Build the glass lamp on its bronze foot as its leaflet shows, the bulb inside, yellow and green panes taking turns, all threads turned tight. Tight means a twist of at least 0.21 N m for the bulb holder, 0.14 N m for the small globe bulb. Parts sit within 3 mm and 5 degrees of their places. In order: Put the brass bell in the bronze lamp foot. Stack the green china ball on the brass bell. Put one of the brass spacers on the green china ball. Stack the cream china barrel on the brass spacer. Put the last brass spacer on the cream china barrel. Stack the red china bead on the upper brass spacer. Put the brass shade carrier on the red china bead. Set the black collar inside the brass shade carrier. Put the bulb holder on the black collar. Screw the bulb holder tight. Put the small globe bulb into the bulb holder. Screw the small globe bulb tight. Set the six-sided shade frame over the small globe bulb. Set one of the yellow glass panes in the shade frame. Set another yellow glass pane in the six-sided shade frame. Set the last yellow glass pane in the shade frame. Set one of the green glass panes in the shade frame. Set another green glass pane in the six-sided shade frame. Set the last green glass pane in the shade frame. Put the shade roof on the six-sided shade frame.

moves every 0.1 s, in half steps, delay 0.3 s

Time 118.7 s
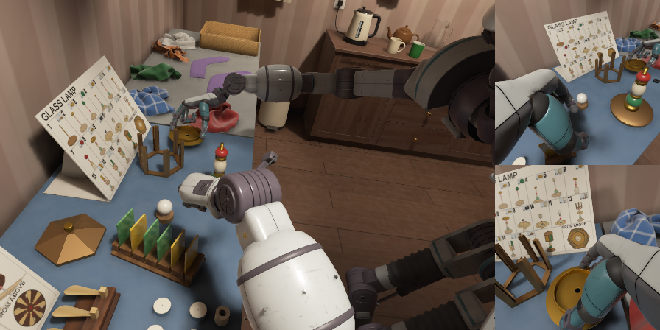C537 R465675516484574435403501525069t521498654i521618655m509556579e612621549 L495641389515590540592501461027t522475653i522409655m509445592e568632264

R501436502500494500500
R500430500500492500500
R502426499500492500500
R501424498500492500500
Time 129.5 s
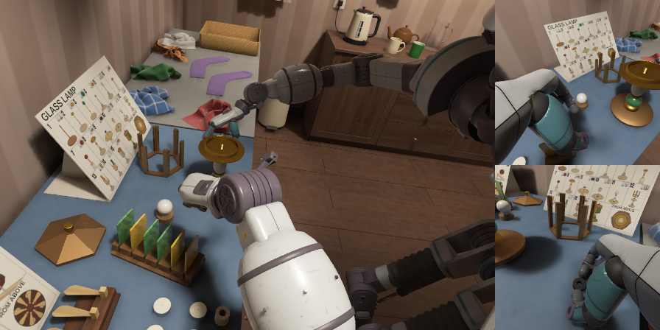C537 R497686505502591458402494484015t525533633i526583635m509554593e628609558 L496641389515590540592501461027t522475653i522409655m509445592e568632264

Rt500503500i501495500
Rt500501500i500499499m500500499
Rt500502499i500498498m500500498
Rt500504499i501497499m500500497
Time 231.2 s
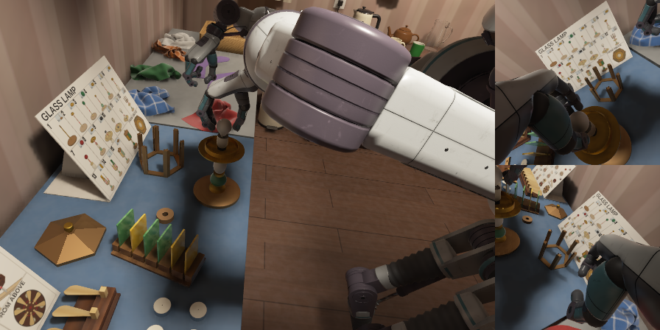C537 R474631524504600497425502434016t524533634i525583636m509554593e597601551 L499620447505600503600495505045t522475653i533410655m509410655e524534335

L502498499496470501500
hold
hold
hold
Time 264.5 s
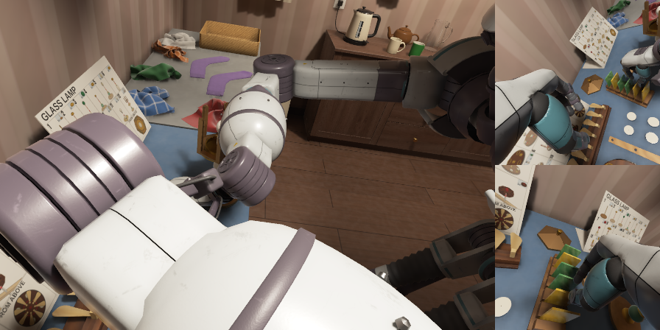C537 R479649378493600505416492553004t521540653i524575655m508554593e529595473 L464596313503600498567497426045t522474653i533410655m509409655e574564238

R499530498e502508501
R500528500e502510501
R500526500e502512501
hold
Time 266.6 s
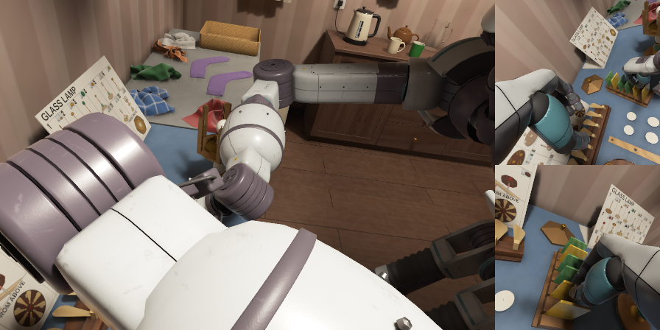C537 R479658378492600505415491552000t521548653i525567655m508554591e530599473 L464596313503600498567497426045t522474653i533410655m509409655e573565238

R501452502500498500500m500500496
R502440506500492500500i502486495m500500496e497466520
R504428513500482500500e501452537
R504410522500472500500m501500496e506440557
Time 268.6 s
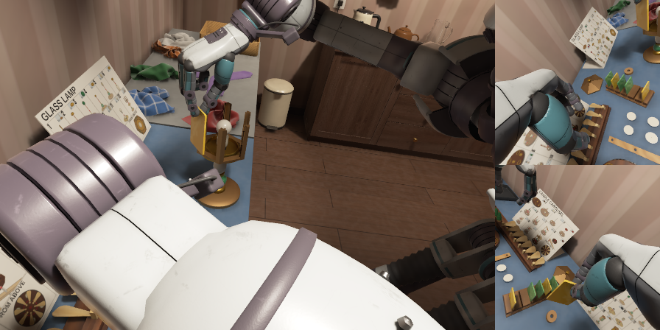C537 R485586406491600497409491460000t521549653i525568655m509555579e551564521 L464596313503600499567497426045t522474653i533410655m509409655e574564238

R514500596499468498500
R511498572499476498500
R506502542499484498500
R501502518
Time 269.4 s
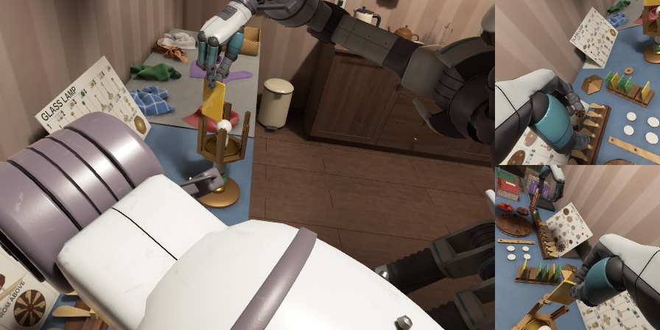C537 R490585435493600494430491430000t521549653i525568655m509555579e575570544 L464596313503600498567497426045t522474653i533410655m509409655e574565238

R501524504
R501530504500498500500
R501526502
R500522500
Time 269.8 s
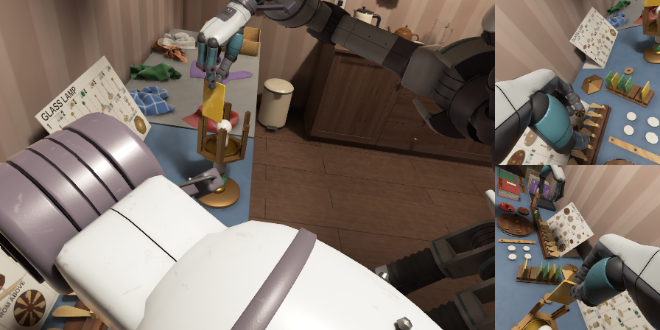C537 R490586435494600494430491429000t521549653i525568655m509555579e575570544 L464596313503600498567497426045t522474653i533410655m509409655e573565238

R500520500
R500512500
hold
hold
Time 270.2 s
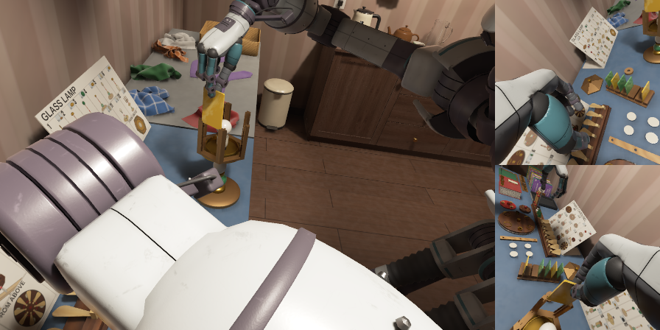C537 R490592435494600494430491429000t521549653i525568655m509555579e576573544 L464596313503600498567497426045t522474653i533410655m509409655e573565238

hold
R502518499e505500503
R502536499
R500552500
R500558500501500502500
R500562500
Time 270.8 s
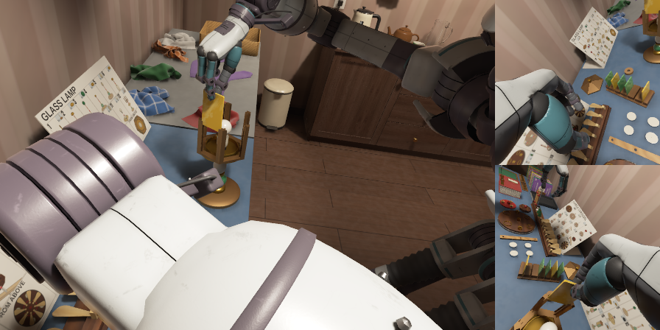C537 R490594435494600494430491429000t521549653i525568655m509555579e576574545 L464596313503600498567497426045t522474653i533410655m509409655e574564238

R500558500
R500552500
R500544500e507510504
R500534500
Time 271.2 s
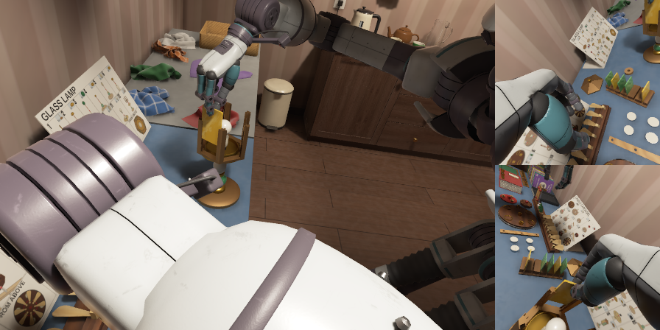C537 R490605435493600494430491429000t521549653i525568655m509555579e578578546 L464596313503600498567497426045t522474653i533410655m509409655e574564238

R500522500
R500512500
hold
hold
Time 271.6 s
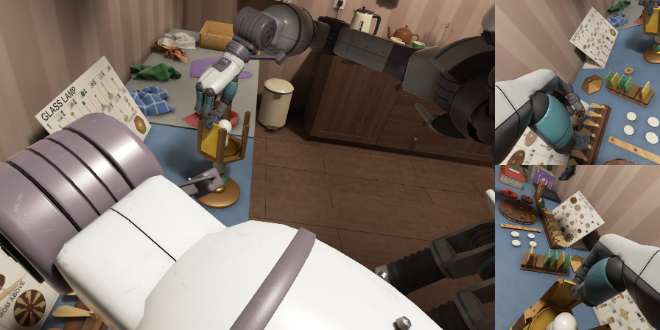C537 R490614435493600494430491429000t521549653i525568655m509555579e580581546 L464596313503600498567497426045t522474653i533410655m509409655e574564238

hold
Lt499504500i499494501m499505497
Lt499516502i496482502m498521484
Lt500527501i493471500m498533463
Lt501529499i493470497m500528453
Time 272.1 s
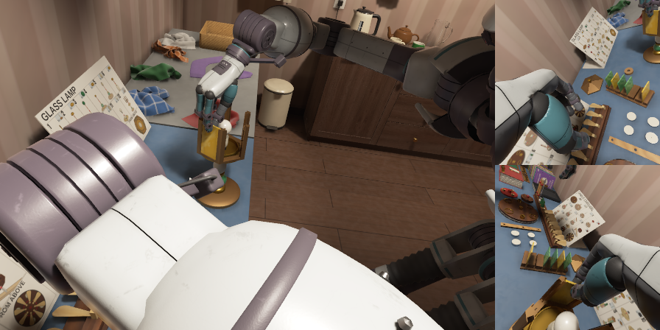C537 R490615435493600494431491429000t521549653i525568655m509555579e580581546 L464596313503600498567497426045t522474653i533409655m509410655e574564238

Lt501523497i493480496m501514462
Lt500514497i495491497
Lm501502492
Lm500499494
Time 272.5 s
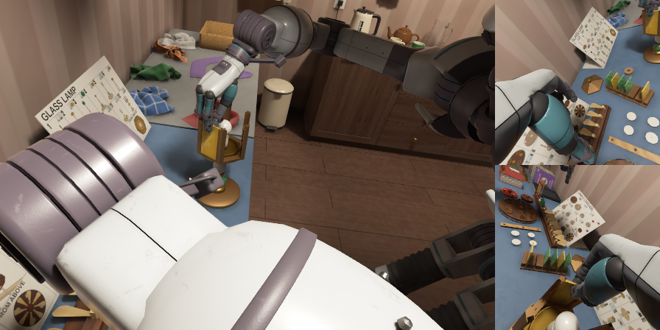C537 R490615435493600494431491429000t521549653i525568655m509555579e580581546 L464596313503600498567497426074t522504654i526376655m507445609e574564238

hold
Rt502509497i502490497 L501504504500498500500t500498501i500509502
Rt500503499i500497499 L506516519500494500500t500495501i500513502
Rt500499500i500501500 L514534540501488502500t500491501i500514501
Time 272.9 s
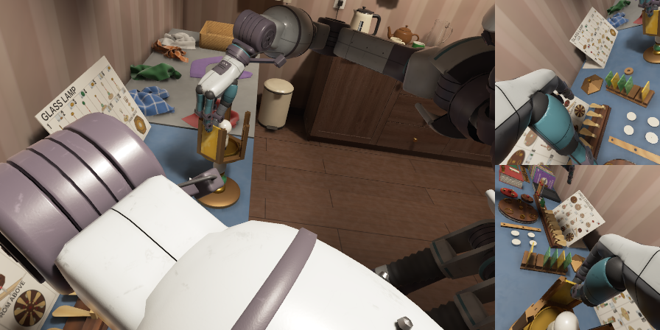C537 R490615435493600494431491429000t521549653i525568655m509555579e580581546 L464596313503600498567497426085t522514652i522371653m508446594e574564238

L523554564501480504500t500489501i500511500
Rt500499500i500501500 L530566579504474505500t500488501i500510500
L534572588504472505500t500493499i500510500e500510500
R500500500t500497500i499503500 L534574588504472505500t500496498i500511500
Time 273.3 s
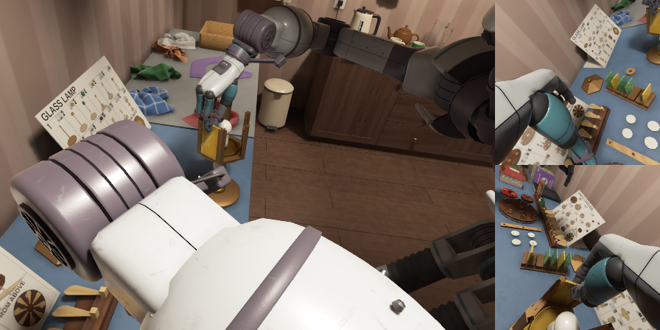C537 R490615435493600494431491429000t521548653i524569655m509555579e580581546 L466601319502600499572497430072t522508653i522386654m508446593e574565238

Rt500494500i499506500m500499504 L534572588502472506500t500494499i500511500
R500494500m500500505 L534574588501472504500t500491500i500510500
R500476500m500497507 L534574588502474506500t499490500i500510500
R498454501i500501500m500500508 L534574588502474506500t500489500i501511500
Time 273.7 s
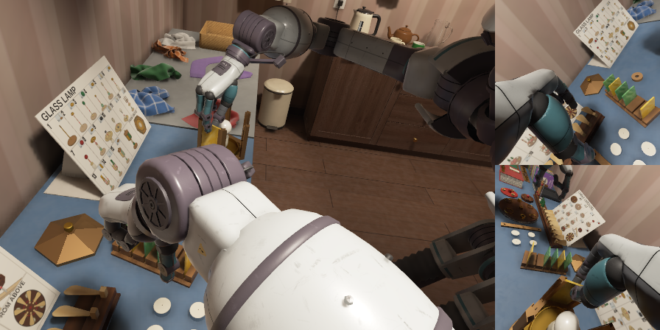C537 R490616435493600494430491429000t521546653i524571655m509555580e580582546 L473615336499600501584501446054t522497653i522399654m508446593e574568238

R499434502 L534576588502472506500t500489500i501511500e452530535
R493428512m500502504 L534574588502472506500t500489500i501511500e443532546
R475446549m500500503 L534572588502472506500t500489500i501510500e437540556
R454470583 L533570584501474504500t500490500i500504500e439548560
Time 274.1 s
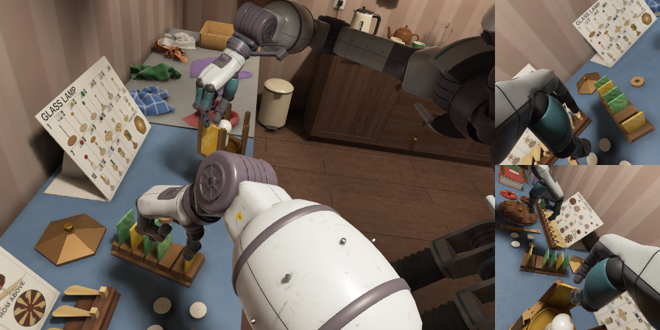C537 R490609435493600494430491429003t521541653i524576655m509554589e579580546 L479630353496600502593504463035t521484653i523413655m508446593e567573242

R443490604 L524554568501478504500t500490500i500504500e448542557
R441500605 L516540547499486502500t500489500e463530542
R441508605 L509522522499492502500t500493500i500499500e480516523
R443512603 L504508507t500494498i501508498m500500499
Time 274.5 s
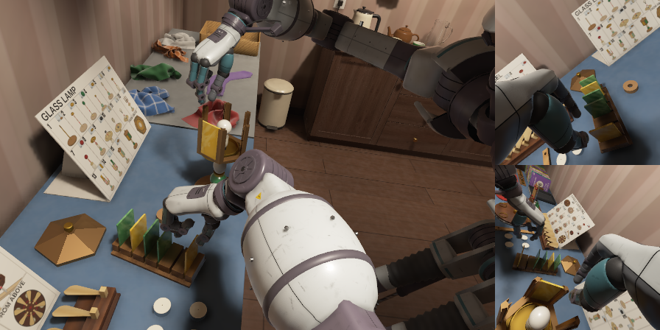C537 R484600446493600494431491429003t521541653i524575655m509554593e581576547 L486644370493600502598508481017t521471653i524422655m508446593e556581253

R444518600 Lt499500500i500501500m500500501
R448524593e505502503 Lt500498501
R460526575e502502501 Lt501495499i501503499m500500499
R472520552 L500500500t502484495i503515495m500501496
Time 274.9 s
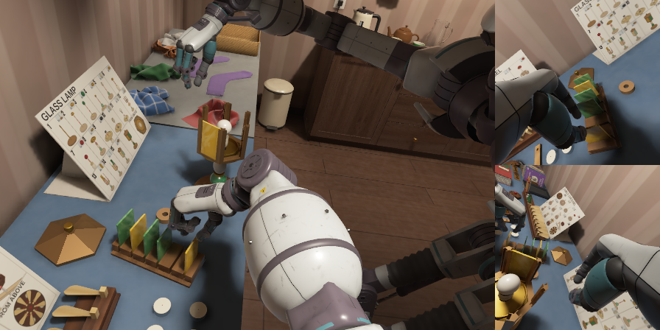C537 R472602467494600494431491428003t521541653i524575655m509554593e584577549 L487648375491600501599509486004t522461652i524427654m508446592e551585258

R487510525 Lt500499500i500498501m501500500
Lt500497500i500499500m500500499
Li499498501m500500496
Lt500504501i499495501m500500501
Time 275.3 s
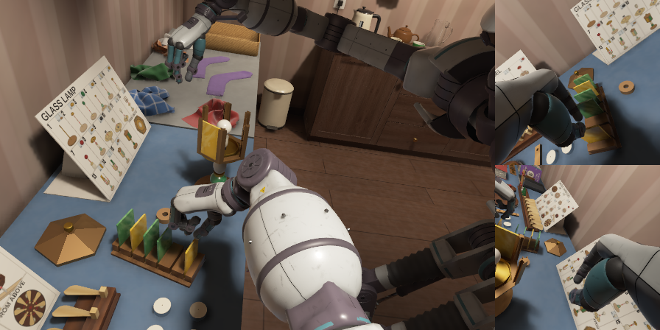C537 R465606481494600493431491429003t521541653i524575655m509554593e584579550 L487648375491600501599509486000t523453650i526435652m508446591e551585258

Lt499506502m500500503
L502508499m500500503
L506522498499502498500m500500501
L506530498
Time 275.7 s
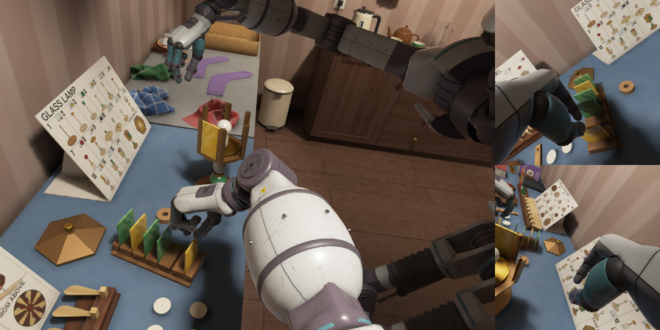C537 R465606481493600494431491429003t521541653i524575655m509554593e584579549 L488647375491600501599509486000t522456652i524428654m509446591e551585258

L504532499500502500500
L502528499
L502528499
L500518500
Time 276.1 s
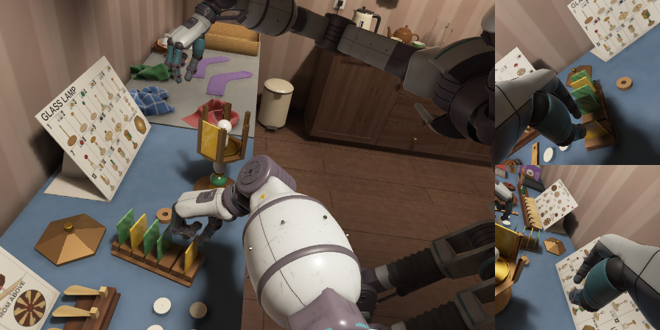C537 R465606481493600494431491429003t521541653i524575655m509554593e584579549 L488652374492600501599508485004t521460654i524425655m509446593e551587258

L500510500
hold
hold
Lt500498499i499499500
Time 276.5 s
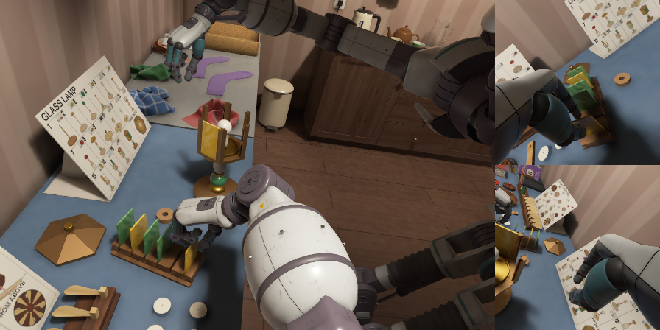C537 R465606481493600494431491429003t521541653i524575655m509554593e584579549 L489656374492600501598509485004t521460654i524425655m509446593e552590258

Lt500494500i500502501
Li500504501
Lt500495500i500505500
Lt500495500i501507500
Lt500495500i501507500
Lt500499499i501505499
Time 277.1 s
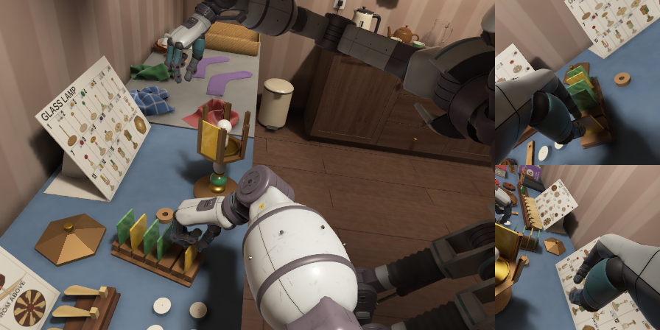C537 R465606481493600494431491429003t521541653i524575655m509554593e584579549 L489656374492600501598509485000t521455654i524426656m509446593e552590258

L500488500t501495498i501507497m500500499e499484496
L500472500t502488496i502510496m500500496
L499450502t502482494i502510495
L502440508m500500496
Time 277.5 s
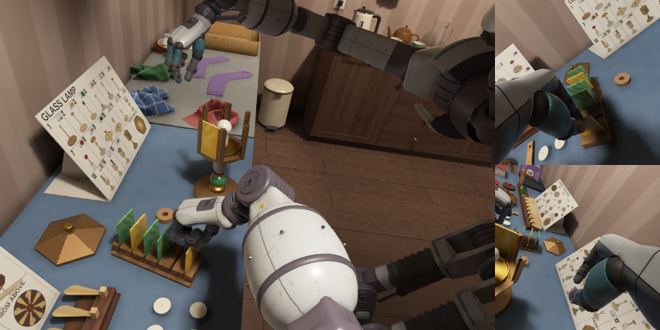C537 R465606481493600494431491429003t521541653i524575655m509554593e584579549 L489656374491600501598509485000t521453654i525432656m509446593e552590258

L505424517500496500500m500500496
L508408527500494500500t502487496i502513495m500500496e475458522
L510396533499492498500t502489496m500500496e469448528
L510390535499492498500e467442531
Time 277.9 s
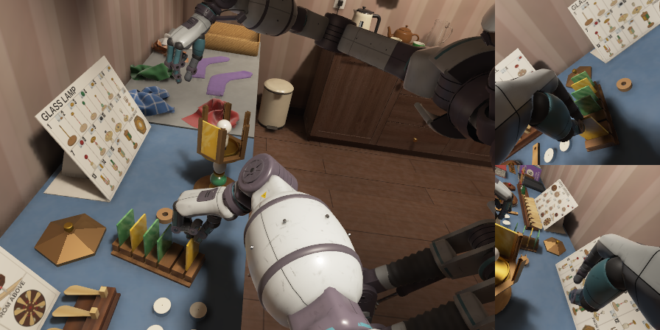C537 R465606481493600494431491429003t521541653i524575655m509554593e584579549 L489648375491600501598509485000t521451653i525432655m509446588e551586258

L512390534499492498500m500500496e467446537
L512390534500492500500e468444541
L512390534500492500500e470442540
L512392534500492500500t502488496m500499498e471440544
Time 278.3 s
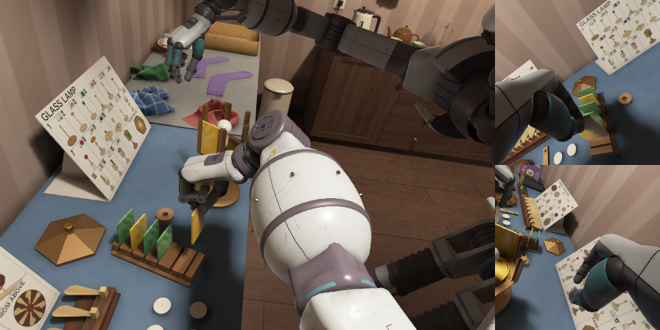C537 R465606482493600494431491429003t521541653i524575655m509554593e584579549 L491629380492600501599508490000t521450653i525432655m509446583e546577263

L511392538499492498500e471436548
L515394544498492499500
L518402555498492501500
L522410567500490500500
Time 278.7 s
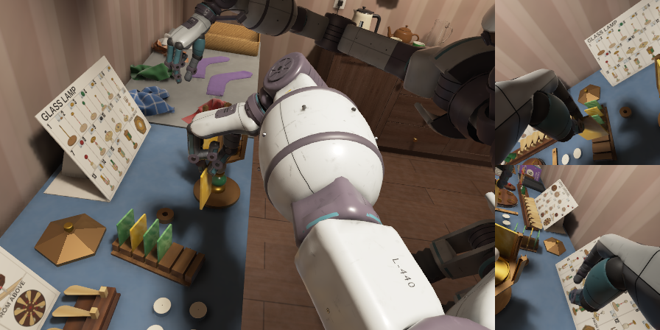C537 R465606481493600494431491429003t521541653i524575655m509554593e584579549 L493607387491600501600509495000t521450652i525432655m509446580e540565270

L528426579500490500500e462442591
L531440591498490501500e470416596
L536460600498492501500e485388603
L538478606498492501500e488398608
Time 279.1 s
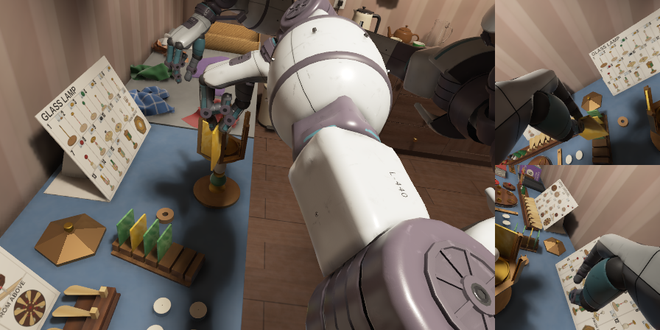C537 R465606481493600494431491429003t521541653i524575655m509554593e584579549 L497587397491600501600509501000t521450652i525432655m509445579e533554283

L538492608500492500500e494410612
L538504608500492500500e495430616
L537512604500492500500e497446616
L537518602502492499500e505446615
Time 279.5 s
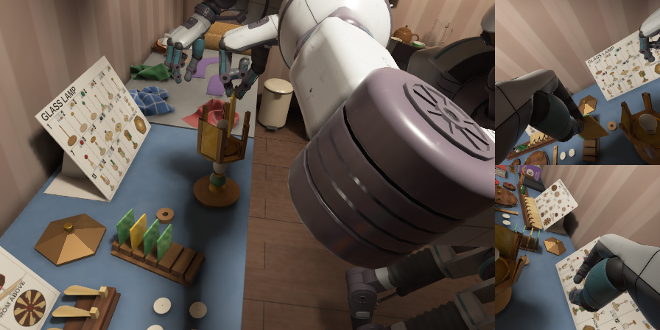C537 R465606481493600494431491429003t521541653i524575655m509554593e584579549 L504578416491600499599509508000t521450652i525432655m509445579e529535304

L531524585502494499500e507460594
R500500500 L524524560500496500500
L512520532500498500500
hold
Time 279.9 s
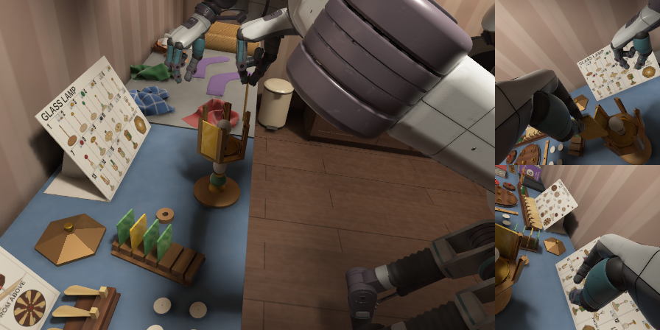C537 R465606482493600494431491429003t521541653i524575655m509554593e584578549 L511581438492600498599508514000t521450652i525432655m509445579e529523328

hold
L501500498
hold
L501502502t503488496m500499499
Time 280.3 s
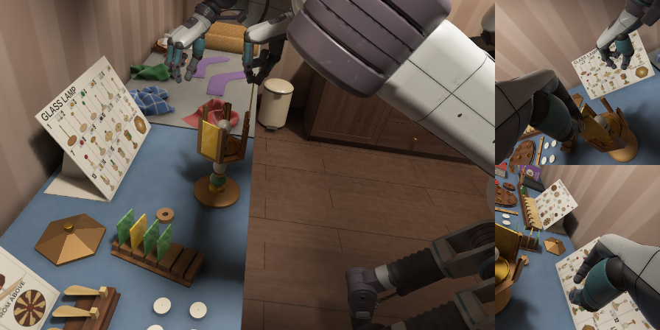C537 R465606482493600494431491429003t521541653i524575655m509554593e584579549 L514584446492600498598509516000t521450652i525432655m509445579e529521338

L500510500500496500500
L499520498
L500524500
L500522500
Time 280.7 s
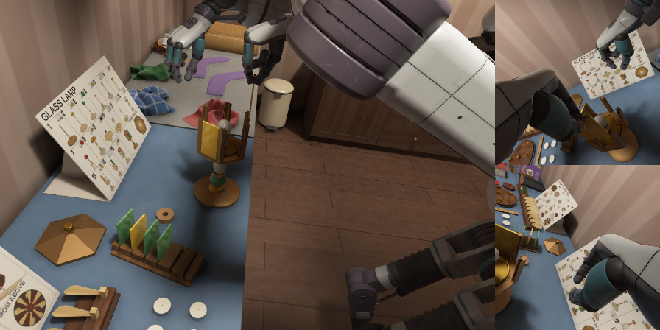C537 R465606481493600494431491429003t521541653i524575655m509554593e584579549 L514584446492600498598509516000t521450652i525432655m509445579e529521338

L500522500
L500520500
hold
L500504500
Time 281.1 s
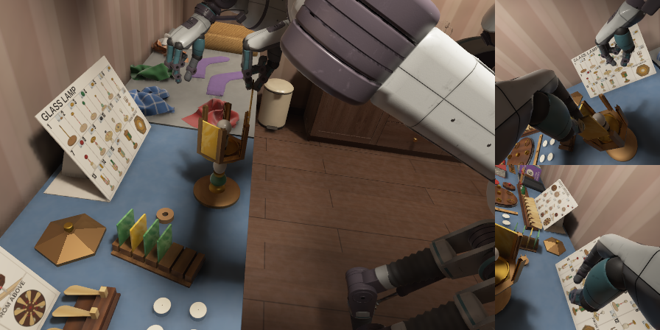C537 R465606481493600494431491429003t521541653i524575655m509554593e584579549 L514589446492600498598508517000t521450653i525432655m509444578e528523338

hold
hold
L502502499
L502518501499500502500e500500508
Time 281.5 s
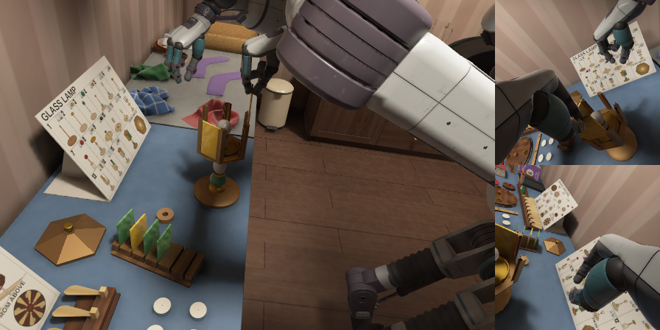C537 R465606482493600494431491429003t521541653i524575655m509554593e584579549 L514591446492600498598508517000t521450653i525432655m509444578e527525339

L503534503497500503500e498504515
L504550505497500503500e494516523
L504556505497502503500e491524517
L501562504e490528515
L501558502e490526509
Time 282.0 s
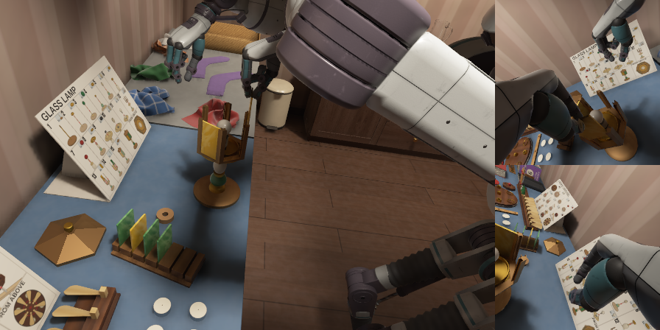C537 R465606481493600494431491429003t521541653i524575655m509554593e584579549 L515595446491600497598510517000t521450653i525432655m509444578e527525340

L500552500
L499542498
L500534500
L500524500
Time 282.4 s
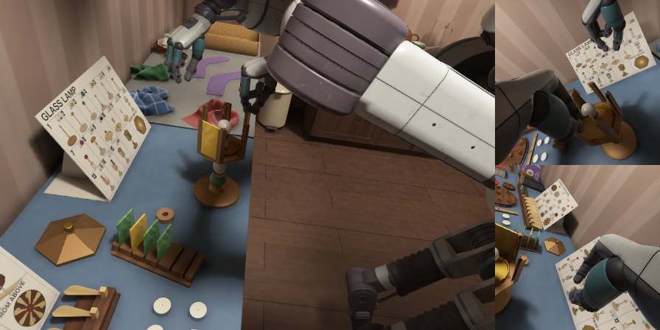C537 R465606482493600494431491429003t521541653i524575655m509554593e584579549 L515607447489599496598511516000t521450653i525432655m509444578e525530343

hold
hold
hold
L500502500
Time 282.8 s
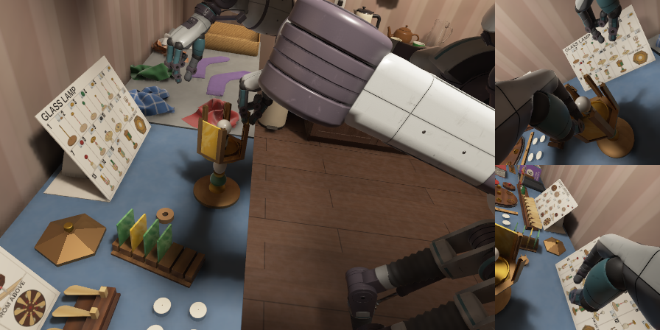C537 R465606482493600494431491429003t521541653i524575655m509554593e584579549 L515614447489599496598511516000t521450653i525432655m509444578e524535344

hold
R499500511 Lt502494498i501507498
R501500531 Lt500501500i500501500
R503500558 Li500499500
R504500582
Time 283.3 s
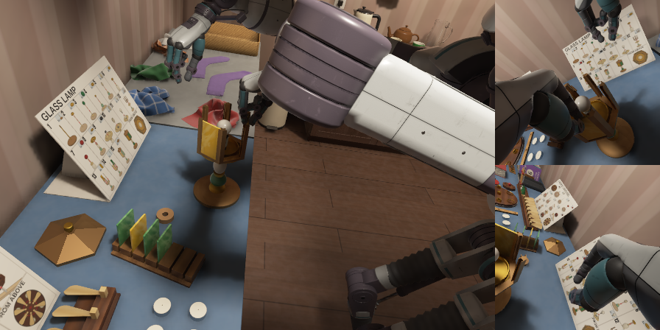C537 R465606482493600494431491429003t521541653i524575655m509554593e584579549 L515614447489599496598511516000t521450652i525432655m509444578e523535344

R504500599 Lt500501500i500499500
R505500603e532494516 Li500499500
R505502588e527492513 Lt500505500i499495499m500500501
R503500566 Lt500506500i499494499m500501506
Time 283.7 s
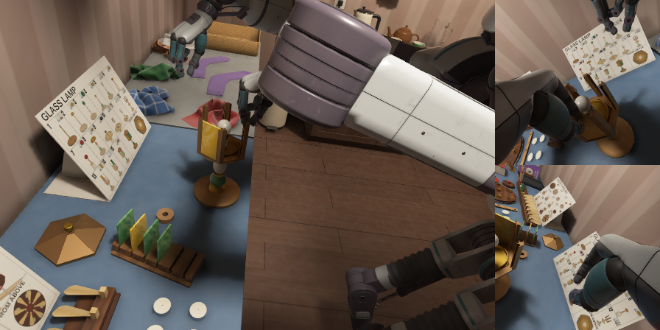C537 R465606494493600494431491429003t521541653i524575655m509554593e588579551 L515614447489599496598511516000t521452653i525430655m509444578e523535344

R501502537 L500488500i499496500m500502508
R499500517 L499468498m500501509
L494450493m500499505e511468486
L487440485m500499504
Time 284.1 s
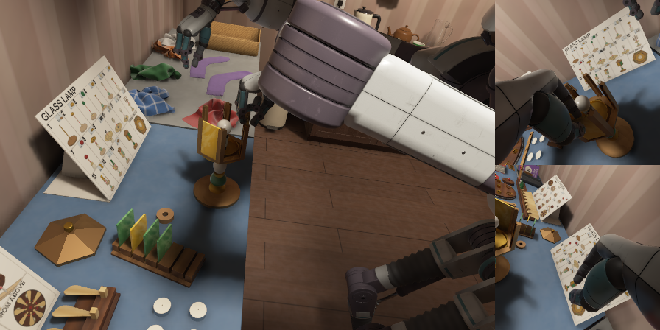C537 R466606510493600494431491429003t521541653i524575655m509554593e592578554 L515614447489599496598511516002t521457653i524425655m509445582e523535344

L469442467500504500500m500500503
L446454445500506500500
L426472428502508499500m500500502e508494400
L420486420501508498500m500500502e510500395
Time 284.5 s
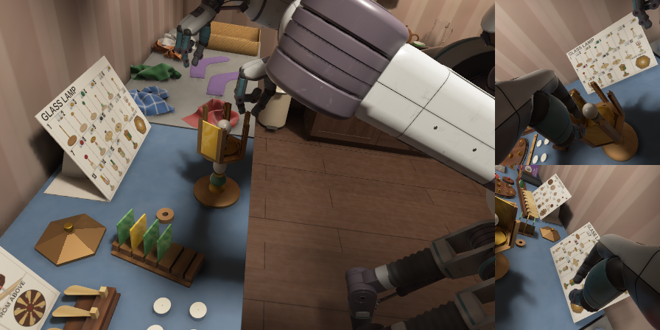C537 R466606512493600494431491429003t521541653i524575655m509554593e593578554 L513604445489599496598511516003t521458653i524425655m509445590e525530342

L419494418502510499500
L421498417500510500500
L422504419500510500500e516520406
L422512419502508499500e517524411
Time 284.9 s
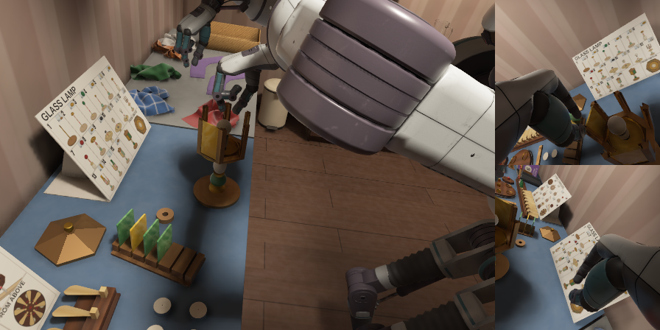C537 R466606511493600494431491429003t521541653i524575655m509554593e593578554 L499599431490599497599510511003t521458653i524425655m509445592e527528324

L422526421502508499500e517532416
L425540424502510501500e515540425
L431554431502510501500
L438566437502510499500
